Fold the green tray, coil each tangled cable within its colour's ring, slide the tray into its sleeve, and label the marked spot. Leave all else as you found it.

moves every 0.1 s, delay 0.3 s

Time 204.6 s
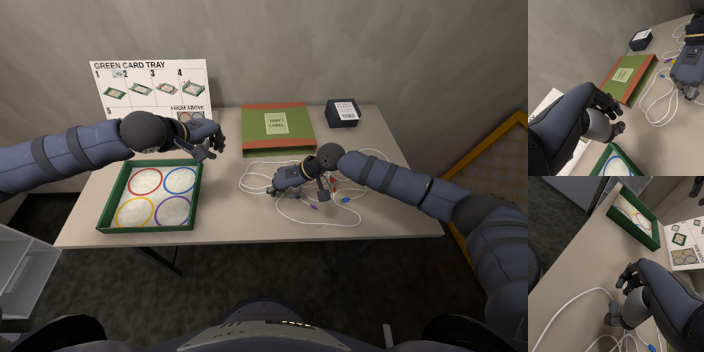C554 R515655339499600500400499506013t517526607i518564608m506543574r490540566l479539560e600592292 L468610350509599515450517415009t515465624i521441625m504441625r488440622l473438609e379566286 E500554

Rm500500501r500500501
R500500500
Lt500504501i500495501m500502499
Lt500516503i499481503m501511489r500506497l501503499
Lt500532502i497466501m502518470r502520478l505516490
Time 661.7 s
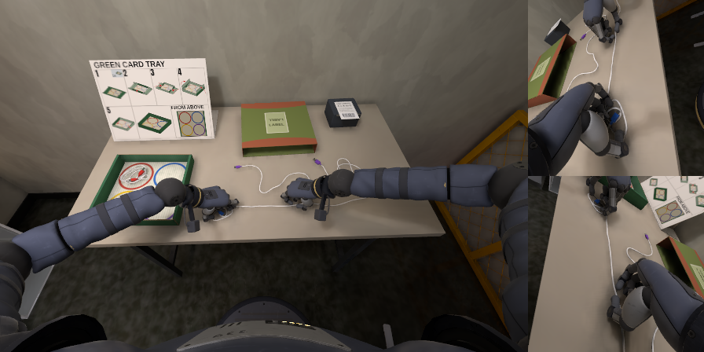C554 R527665339500600500412500548003t517534606i518560608m506543574r490541566l479539560e608574297 L465665331497600498415496447029t516484607i516423607m506457574r490460566l479461560e385597273 E500554

L501503501500456500500
Ri499501501 L501503501499451500500i499496501
L502503501499446501500e545537486
L502504500499443501500
L502503500500447501500
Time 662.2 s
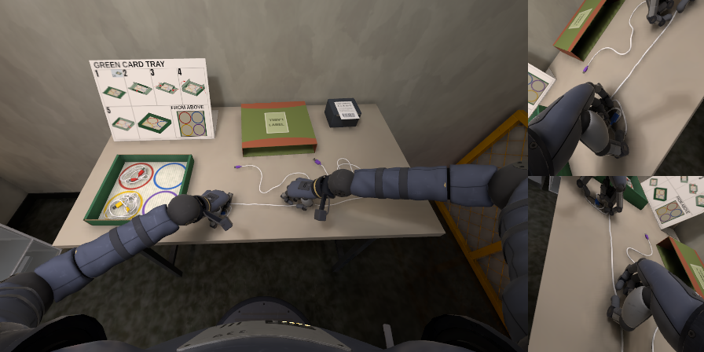C554 R527665339500600500412500548003t517534606i518560608m506543574r490541566l479539560e608574297 L467665330500600496468496405029t516484607i516422608m506457574r490460566l479461560e392609263 E500554

L501502499499456501500
L501495498499474501500e529510504
L501487498499494501500i499499501
L500483501500517500500i500501500
L499485502500536500500i500503499
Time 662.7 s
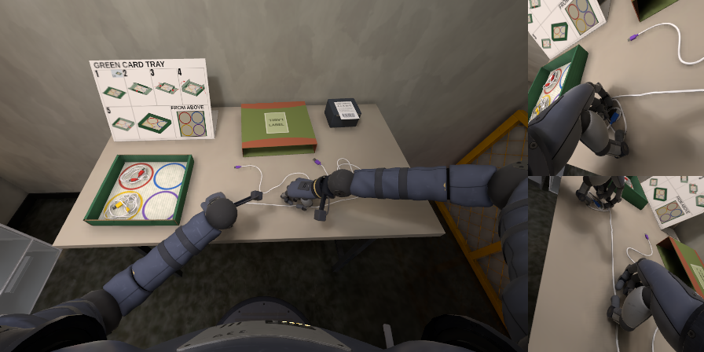C554 R527666338500600500412500548003t517534606i518560608m506543574r490541566l479539560e608574297 L468665330503600496551496414030t516484607i516420608m506456574r490460566l479461560e417626257 E500554

L498491502500548500500e448474506
L499496502500554500500i500502499e446466509
L500499502500555499500e451463512
L500499501499553499500
L500499501499549499500
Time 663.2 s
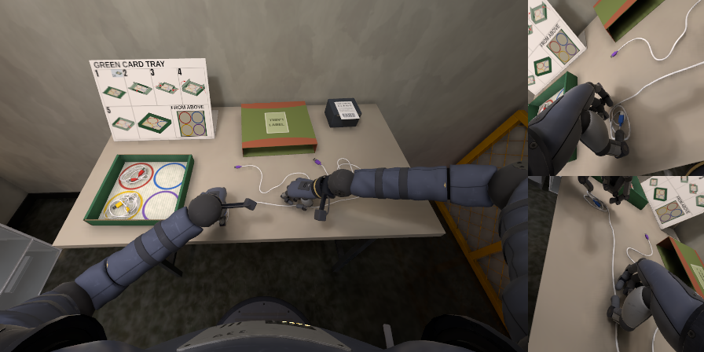C554 R527665338500600500412500548003t517534606i518560608m506543574r490541566l479539560e608574297 L468658330499600496502496400029t516484607i516422608m506457574r490460566l479461560e406620260 E500554

L500499502500545498500
Ri499502502 L500500502500541498500
L501499501500539499500
L501499501500538499500
L501500501500538499500
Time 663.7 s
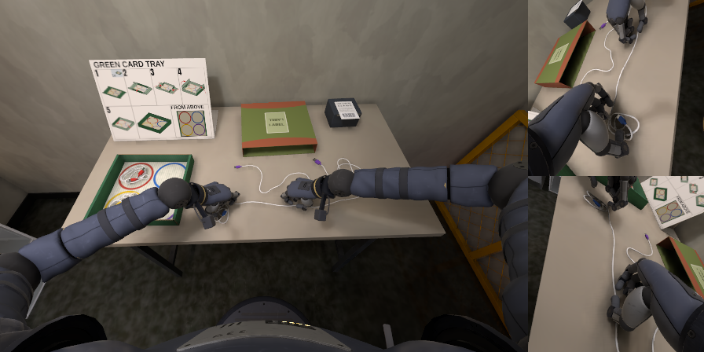C554 R527665338500600500412500548003t517534606i518560608m506543574r490541566l479539560e608574297 L468658331496600497423495437029t516484607i516422607m506456574r490460566l479461560e388602269 E500554

L501500501499541500500
L501500500499544500500
L502500500500549500500
L502501500500553500500
L501500501500554500500
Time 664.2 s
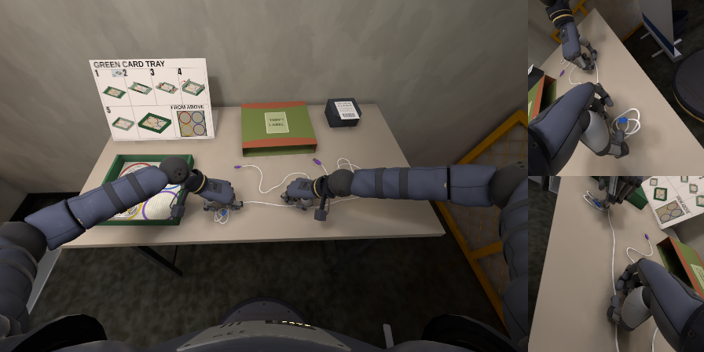C554 R527665338500600500412500548003t517534606i518560608m506543574r490541566l479539560e608574297 L468658331495600500400495504029t516484607i516422607m506457574r490460566l479461560e389595281 E500554

L501501500500554500500
L500502500500549500500
L500503500500540500500
Ri499503502 L500502500500523501500
L500501500500508501500
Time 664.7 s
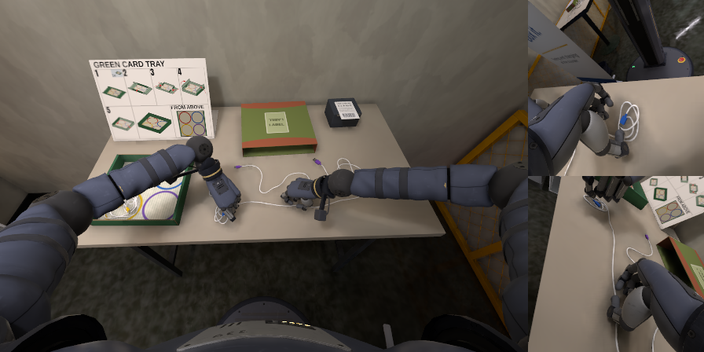C554 R527665338500600500412500548003t517534606i518560608m506543574r490541566l479539560e608574297 L469658331498600504446496584029t516484607i516422607m506456574r490460566l479461560e405594296 E500554

hold
hold
L497507502500505500500
L494513503500509500500
L496515502500507500500
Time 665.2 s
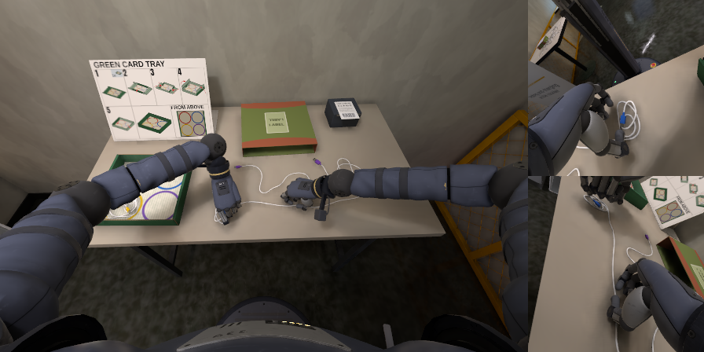C554 R527665338500600500412500548003t517534606i518560608m506543574r490541566l479539560e608574297 L469659331499600504472495596029t516484607i516422607m506456574r490460566l479461560e412593301 E500554

L499514501500500500500
L500510500500483500500e494503495
L501504501500467500500
L500503500500454500500
L500503500500446500500
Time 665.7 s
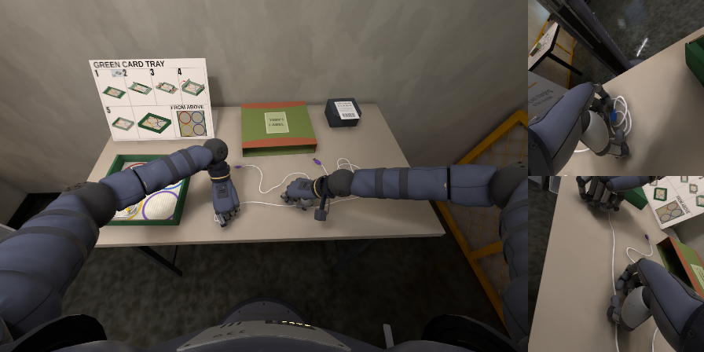C554 R527665338500600500412500548003t517534606i518560608m506543574r490541566l479539560e608574297 L468665332499600504477496597029t516484607i516422607m506456574r490460566l479461560e415594301 E500554

L499503500500445500500i500499501
L499503501500447500500t502501500e467504469
L499503501500451499500t503501500
L500503501500455499500
L500503500500460500500i499499502
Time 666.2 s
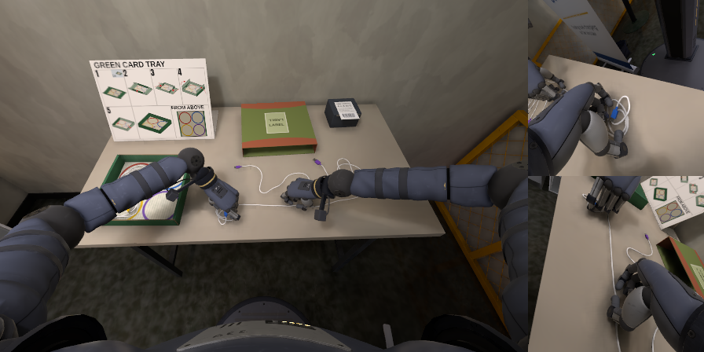C554 R527666339500600500412500548003t517534606i518560608m506543574r490541566l479539560e608574297 L468665332495600502407495537029t514483607i517423607m506456574r490460566l479461560e398598288 E500554

L500503499500463500500
L499503499500466500500
L499503500500468500500t502501500
Ri499502501 L499503501500468500500i498499501
L499503501500467500500
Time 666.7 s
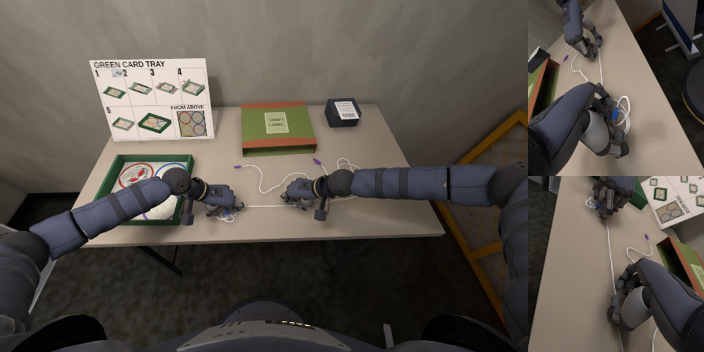C554 R527665339500600500412500548003t517534606i518560608m506543574r490541566l479539560e608574297 L469665332496600499404496473029t516484607i517423607m506456574r490460566l479461560e390598278 E500554

L500504500499465500500t501501500
L500504499499462500500
Ri499501502 L500503499500458501500t501501500
L500504499500453501500
L500504499500447501500t500501500
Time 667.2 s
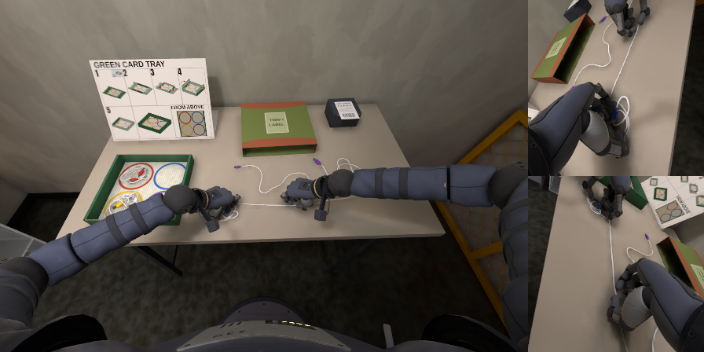C554 R527665338500600500412500548003t517534606i518560608m506544574r490541566l479539560e608574297 L469665331498600496441496420029t517484607i516422608m506456574r490460566l479461560e391607266 E500554

L500503498499443501500e553535484
L501503498499447500500
L501502498500456501500
L500495498500474501500
Ri500502501 L501488498499493501500i499499501
